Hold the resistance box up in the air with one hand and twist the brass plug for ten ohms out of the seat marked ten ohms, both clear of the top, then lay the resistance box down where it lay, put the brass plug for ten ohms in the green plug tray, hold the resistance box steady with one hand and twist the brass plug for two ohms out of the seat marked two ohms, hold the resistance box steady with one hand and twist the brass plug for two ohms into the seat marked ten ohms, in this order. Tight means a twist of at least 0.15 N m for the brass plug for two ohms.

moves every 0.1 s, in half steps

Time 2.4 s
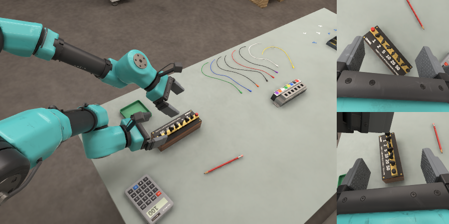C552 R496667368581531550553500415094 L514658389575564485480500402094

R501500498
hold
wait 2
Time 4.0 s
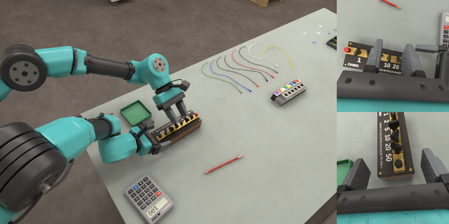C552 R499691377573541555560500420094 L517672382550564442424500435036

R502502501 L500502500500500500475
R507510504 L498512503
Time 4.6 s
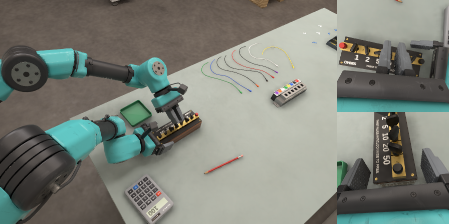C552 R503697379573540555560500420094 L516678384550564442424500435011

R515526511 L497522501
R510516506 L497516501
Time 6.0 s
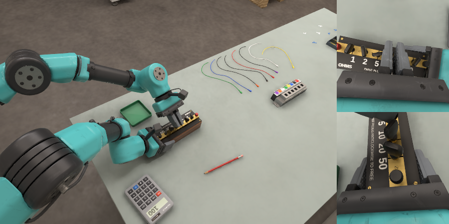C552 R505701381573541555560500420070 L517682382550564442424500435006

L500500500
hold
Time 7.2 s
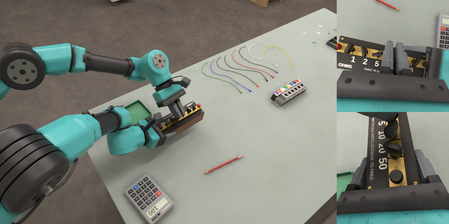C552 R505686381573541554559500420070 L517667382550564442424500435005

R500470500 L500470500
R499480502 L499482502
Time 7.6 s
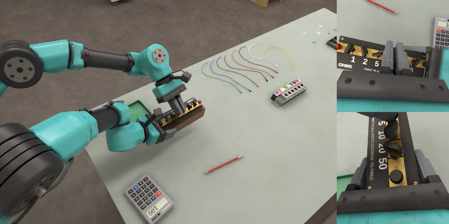C552 R505681381573541554560500420070 L517662382550564442424500435005

hold
L502498501500488500500
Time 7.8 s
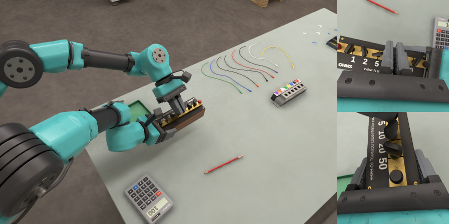C552 R505681381573541554559500420070 L517663382550564442424500435005

R500498500 L503498502500474500500
L503498502501468498500
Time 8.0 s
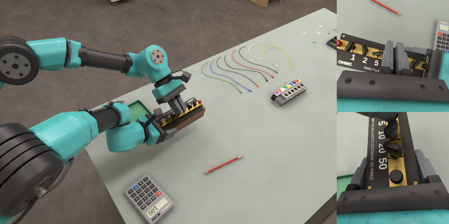C552 R505681381573541555560500420070 L517663383555564447430500428005

L501498503500466500500
L501498503500466500500
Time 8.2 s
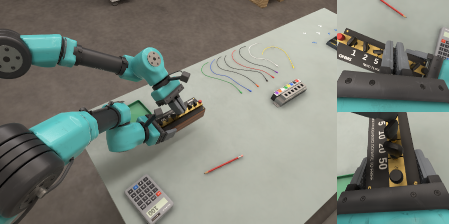C552 R505681381573541555560500420070 L517663383561564454440500420005

L501498503500468500500
L501498503500468500500
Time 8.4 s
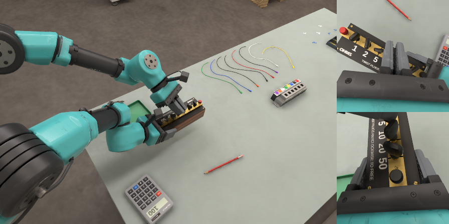C552 R505681381573541554560500420070 L518663383566564462450500413005

L501498503498468499500
R500498500 L501498503500468500500
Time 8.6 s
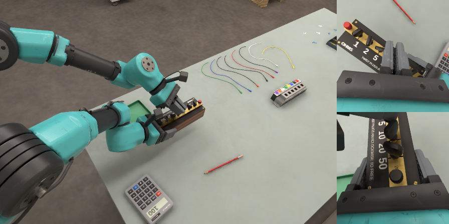C552 R505681381573541554560500420070 L518663384571564470461500408005

L501498503500470500500
L502496501500482500500
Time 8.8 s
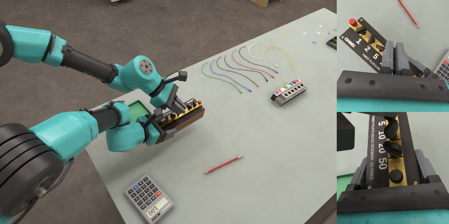C552 R505682381573542554560500420070 L518662384574564479472500404005

R500496500 L500492500
R500504500 L500482500
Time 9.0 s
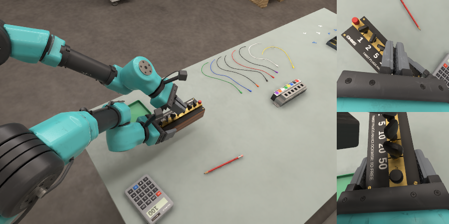C552 R505682381573542554560500420070 L518661384574564481475500403005

R500514500 L500474500
R500530500 L500470500
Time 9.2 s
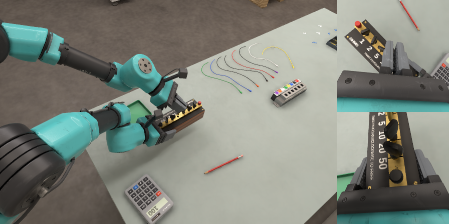C552 R505684381573542554560500420070 L518659384574564481475500403005

R500540500 L496470502498498499500
R500542500502500497500 L480488514495480501500
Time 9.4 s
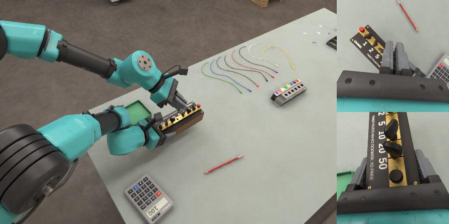C552 R505689381573542554560500420070 L518655384575564481476500403005

R500532500 L462510526489462503500
R500532500 L448524537485452505500
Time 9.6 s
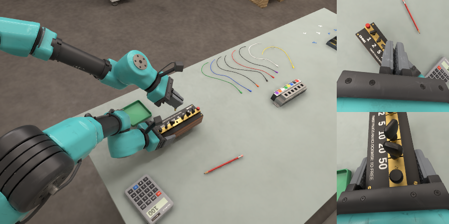C552 R505693381573542554560500420070 L514656387576564489489495401005

R500530500 L430538549489446515500
R500528500 L416552557492440521500
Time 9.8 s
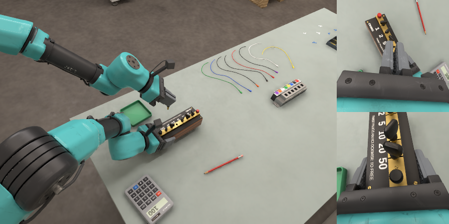C552 R505696381573542554560500420070 L509658391575566497504491400005

R500522500 L410558559495440525500
R500514500 L410562554495442529500
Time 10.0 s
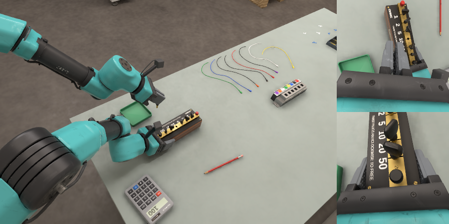C552 R505699381573542554560500420070 L498666399567573514532489406005

R500508500 L410566554496442535500
R500504500 L416568548496448535500
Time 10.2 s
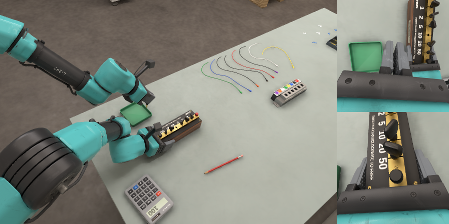C552 R505701381573541554560500420070 L488672405553581525552492415005

R500502500 L437562533497460529500
R500502500500500500514 L463546520498474520500
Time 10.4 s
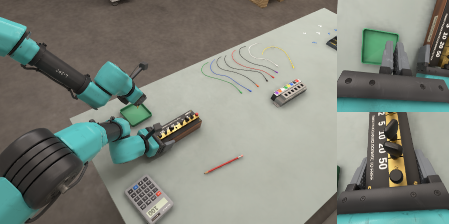C552 R505701381573540555560500420070 L481679409540586531565497424005

R500500500 L485526510498488511500
hold
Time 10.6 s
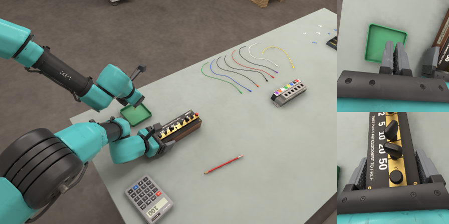C552 R505701381573540555560500420080 L479683410535588532569499428005

L500500500
hold
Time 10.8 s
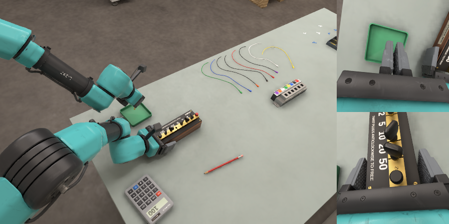C552 R505701381573541555560500420084 L479683410534588533569500428005

hold
L499502502
L496514511
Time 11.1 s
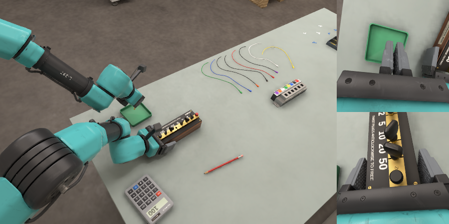C552 R505701381573541555560500420084 L478683411534588533569500428005

L493528519
L494538515
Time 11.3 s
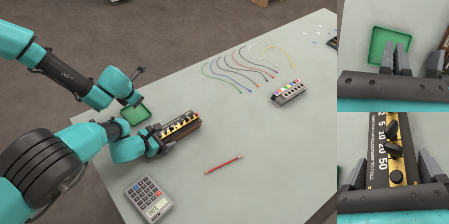C552 R505701381573541555560500420084 L478687413534588533569500428005

L497540505
L500538500
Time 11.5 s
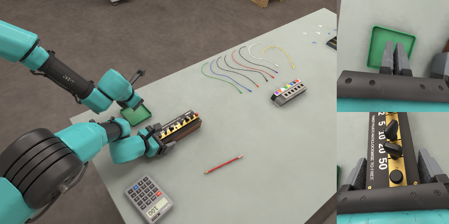C552 R505701381573541555560500420084 L477691413534588533569500428005

L500530500
L500518500
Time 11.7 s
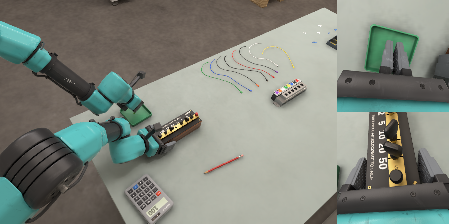C552 R505701381573541555560500420084 L477694413534588533569500428005

L500512500
hold
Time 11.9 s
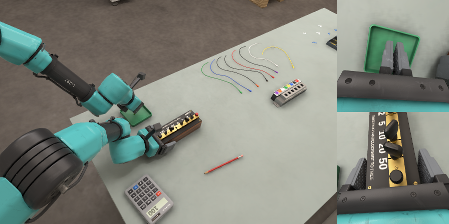C552 R505701381573541555560500420084 L477695413534588533569500428005

L500502500500498500517
hold
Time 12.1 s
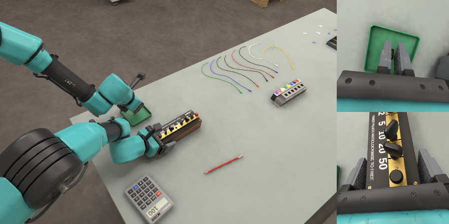C552 R505701381573541555560500420084 L477695413534588533570500428014

hold
hold
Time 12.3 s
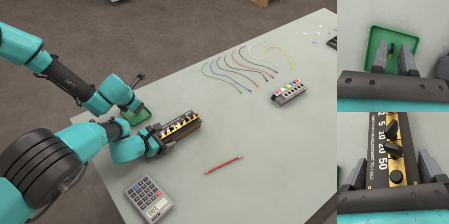C552 R505701381573541555560500420084 L477695413534588533570500428022

hold
hold
L500498500
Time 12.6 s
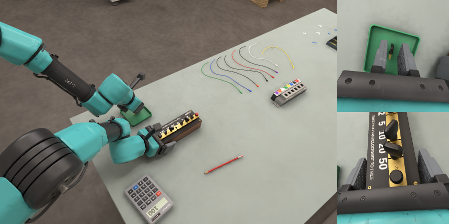C552 R505701381573541555560500420084 L477695413534588533570500428022

L500488500
L503472499
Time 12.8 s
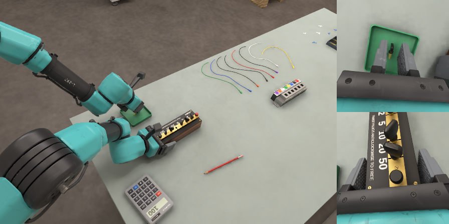C552 R505701381573541555560500420084 L477693413534588533570500428022

L517438494497490494500
L533412487493476484500
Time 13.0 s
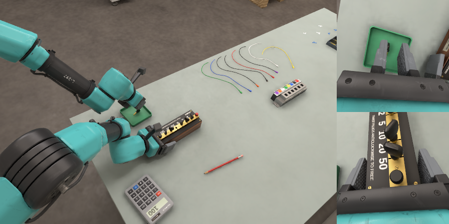C552 R505701381573541555560500420084 L480685412536587533574496432022

L553412480481454477500
L569430473464432474493
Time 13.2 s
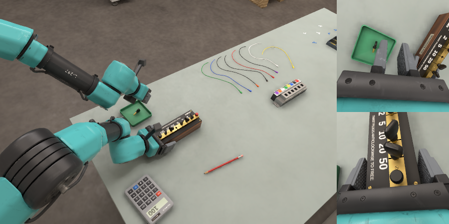C552 R505701381573541555560500420084 L486676410537587532585483450022

R498500499498500503500 L576448465452424475500
R497500498494500506500 L577462464448426474500
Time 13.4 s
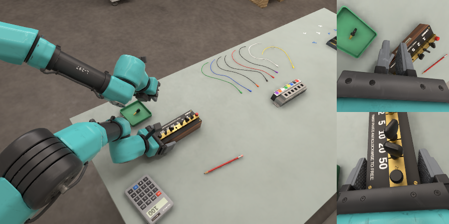C552 R505701381573543554560500420084 L495671406537589526592467481015

R497502498494500506500 L575474467447430476500
R498502499496500507460 L572482468441432477500
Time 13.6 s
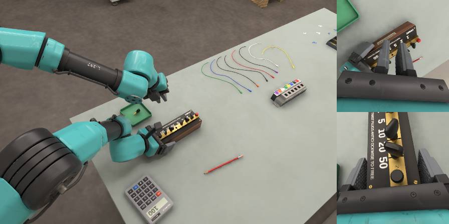C552 R504701381572545553560500420084 L503668403540590517590458513015

R498500499497500505460 L570490467439438478500
R500500500499500502460 L569496469436442479500
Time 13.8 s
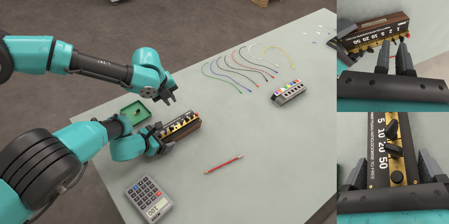C552 R504701381571547553560500420084 L511667399545589506579458543015

R500502500 L568504468432448481500
L564510470431452483500
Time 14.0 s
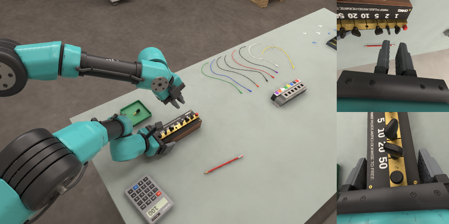C552 R504701381571547553560500420083 L518668395551586492566467568015

L560522472428456484500
R500500500500500500460 L552534475432462486500
